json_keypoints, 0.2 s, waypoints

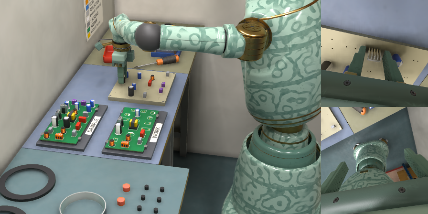R 402 -129 301, 0 0 -100, 0 -100 0, 110. L 606 178 20, 0 0 -100, 20 -98 0, 34. Base. Camera -228 1787 953, 33 -80 -51, -92 -39 1
{"right": {"points": [402.1, -129.3, 420.9, 401.8, -64.3, 300.9, 401.9, -194.3, 300.9]}, "left": {"points": [605.9, 178.3, 139.9, 611.1, 151.8, 19.9, 600.1, 204.4, 19.8]}, "base": [0.0, 0.0, 0.000]}

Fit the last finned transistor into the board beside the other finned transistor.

{"right": {"points": [402.0, -129.2, 420.9, 401.8, -64.2, 300.9, 401.8, -194.2, 300.9]}, "left": {"points": [605.6, 177.7, 140.2, 607.4, 167.7, 20.2, 603.3, 187.3, 20.2]}, "base": [0.1, -0.1, 0.000]}
